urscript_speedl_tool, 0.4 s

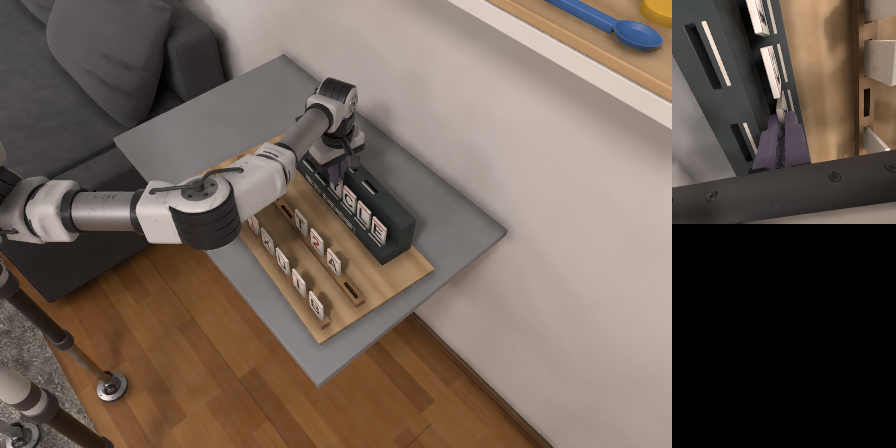R 1 885 780, 0 100 0, -82 0 -58, 5. Base. Camera 987, 0 81 59, 100 0 0

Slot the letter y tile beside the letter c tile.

speedl(in_tool([0.000, 0.000, 0.003, 0.00, 0.00, 0.00]), a=5)
rq_move(209)
set_base([0.000, 0.000, 0.000])
